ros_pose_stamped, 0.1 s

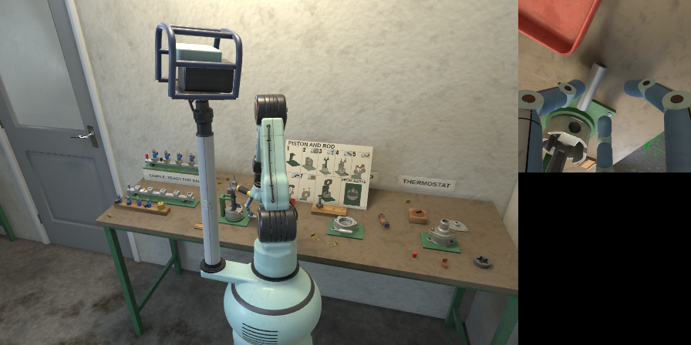R 333 170 58, 1 9 -100, -100 -4 -1, 50, tips 0 -33 147, 29 17 147, -29 17 147. Base. Camera -926 -234 996, 83 26 -49, 28 -96 -3
pose: {position: {x: 0.3331, y: 0.1696, z: 0.0579}, orientation: {x: -0.719, y: 0.694, z: 0.029, w: 0.036}}
gripper: {position: 0.0505}
thumb: {thumb_x: 0.0000, thumb_y: -0.0334, thumb_z: 0.1468}
index: {index_x: 0.0288, index_y: 0.0165, index_z: 0.1468}
middle: {middle_x: -0.0286, middle_y: 0.0166, middle_z: 0.1468}
base: {forward: 0.0000, left: 0.0000, turn_left: 0.000}

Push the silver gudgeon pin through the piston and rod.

pose: {position: {x: 0.3341, y: 0.1697, z: 0.0552}, orientation: {x: -0.717, y: 0.695, z: 0.031, w: 0.036}}
gripper: {position: 0.0507}
thumb: {thumb_x: 0.0000, thumb_y: -0.0336, thumb_z: 0.1468}
index: {index_x: 0.0291, index_y: 0.0160, index_z: 0.1467}
middle: {middle_x: -0.0293, middle_y: 0.0166, middle_z: 0.1470}
